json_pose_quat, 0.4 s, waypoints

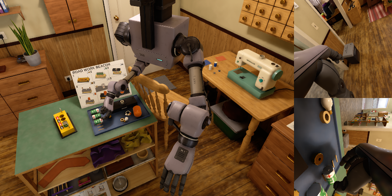R 314 -284 68, 63 -45 -64, 52 85 -9, 42, tips 16 18 125, 23 75 126, 5 75 125, -11 40 66, -27 38 59. L 592 424 394, 0 0 -100, -100 0 0, 96, tips 15 12 123, 26 -105 124, 5 -106 125, -16 -106 122, -40 -102 103. Base. Camera 917 576 1050, -61 -46 -65, -56 82 -5
{"right": {"position": [0.314, -0.284, 0.068], "rotation": [0.396, 0.226, 0.876, -0.154], "gripper": 0.042, "thumb": [0.016, 0.018, 0.125], "index": [0.023, 0.075, 0.126], "middle": [0.005, 0.075, 0.125], "ring": [-0.011, 0.040, 0.066], "little": [-0.027, 0.038, 0.059]}, "left": {"position": [0.592, 0.424, 0.394], "rotation": [0.000, -0.707, 0.707, 0.000], "gripper": 0.096, "thumb": [0.015, 0.012, 0.123], "index": [0.026, -0.105, 0.124], "middle": [0.005, -0.106, 0.125], "ring": [-0.016, -0.106, 0.122], "little": [-0.040, -0.102, 0.103]}, "base": [0.000, 0.000, 0.000]}

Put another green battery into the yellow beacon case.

{"right": {"position": [0.323, -0.289, 0.031], "rotation": [0.395, 0.223, 0.879, -0.149], "middle": [0.005, 0.076, 0.125], "ring": [-0.012, 0.040, 0.065], "little": [-0.027, 0.038, 0.058]}, "left": {"position": [0.592, 0.425, 0.394]}}
